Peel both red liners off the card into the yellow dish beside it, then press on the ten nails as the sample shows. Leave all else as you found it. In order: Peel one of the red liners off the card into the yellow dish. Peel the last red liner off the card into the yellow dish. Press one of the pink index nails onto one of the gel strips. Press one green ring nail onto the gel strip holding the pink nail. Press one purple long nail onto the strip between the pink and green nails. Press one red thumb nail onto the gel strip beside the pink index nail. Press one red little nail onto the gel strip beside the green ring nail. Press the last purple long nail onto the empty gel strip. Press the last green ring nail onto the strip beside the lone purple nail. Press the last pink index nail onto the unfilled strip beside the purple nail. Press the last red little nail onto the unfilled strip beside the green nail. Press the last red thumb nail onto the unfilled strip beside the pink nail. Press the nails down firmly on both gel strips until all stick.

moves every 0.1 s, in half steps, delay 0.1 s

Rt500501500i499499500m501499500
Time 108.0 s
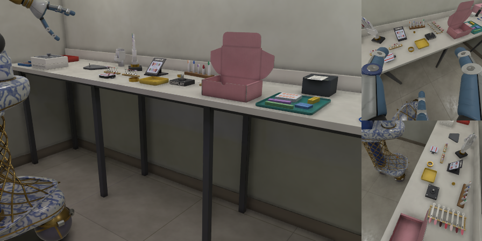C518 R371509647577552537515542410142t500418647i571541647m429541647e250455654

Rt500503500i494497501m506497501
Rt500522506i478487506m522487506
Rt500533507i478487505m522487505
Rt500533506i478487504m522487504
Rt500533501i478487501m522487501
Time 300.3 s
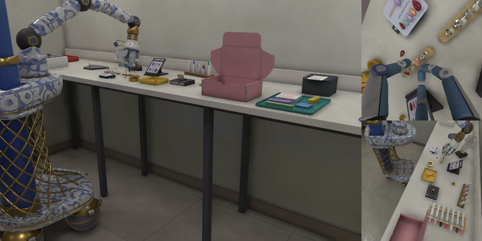C518 R423575752488596476540527588018t500466647i508504647m493504647e372487717

hold
R499504497
R498508495500502500500
R498512495
R498512495500502500500
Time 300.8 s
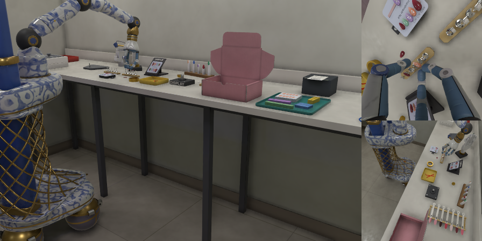C518 R423577751488596476541527587018t500466647i508504647m493504647e372487717

R498512495500502500500
R499508497501502498500
R501504498
R499502497498502499500
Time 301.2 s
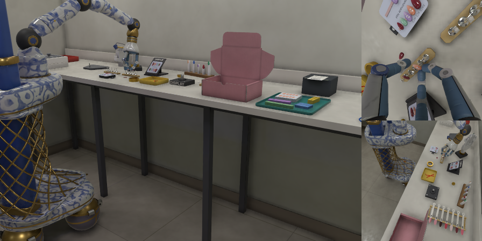C518 R423579750488597477542526587018t500466647i508504647m493504647e372487717

hold
R500500500500500500500
Ri499499500
hold
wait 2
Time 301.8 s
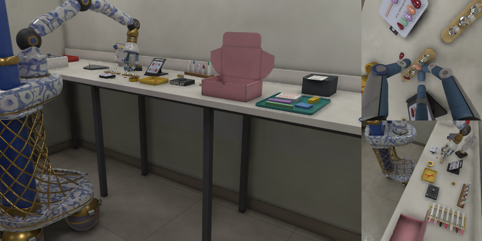C518 R423579750488596476543526586018t500466647i508504647m493504647e372487717

hold
Ri498500500
Ri498500499
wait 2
Rt500501501i499499500
R499498502i500499500
hold
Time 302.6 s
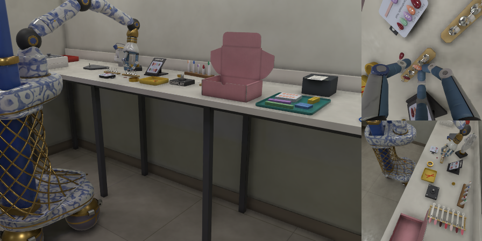C518 R423579750488596476543526586018t500466647i508504647m493504647e372487717

Rt500503500
hold
Rt500503499
Rt500503499
hold
Rt500502500
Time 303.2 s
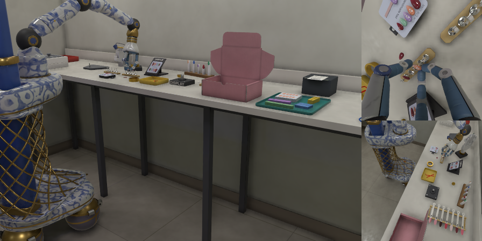C518 R423579750488596476543526586015t500470647i508504647m493504647e372487717

Rt500502500
Rt500502500
R500500500t500503499
hold
hold
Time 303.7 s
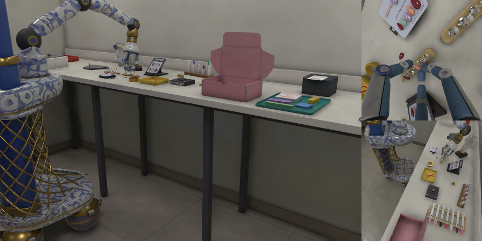C518 R423579750488596476543526586015t500471647i508504647m493504647e372487717

Ri499500499
hold
Ri498500499
hold
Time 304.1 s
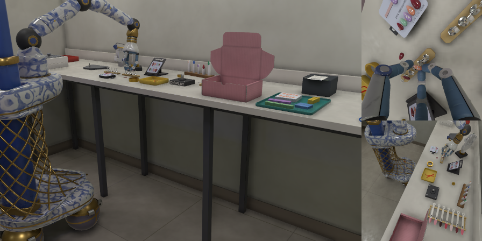C518 R423579750488596476543526586014t500471647i508504647m493504647e372487717

Ri499500500m500501500
Rm500500499
hold
hold
